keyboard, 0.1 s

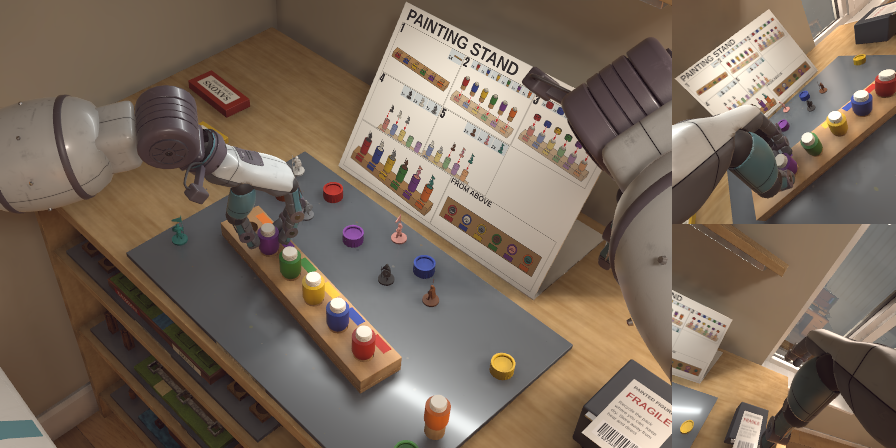R 325 596 622, 9 99 9, 82 -12 56, 119, tips 21 -14 152, 30 130 154, 6 130 155. L -100 923 928, 1 100 -1, -90 1 -43, 23, tips 21 -35 153, 34 -79 155, 9 -78 154. Camera 997, 0 70 72, 100 0 0

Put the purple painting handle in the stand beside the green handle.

L> r1 x15 thumb -2 7 2 index 1 -3 1 middle 0 -3 2
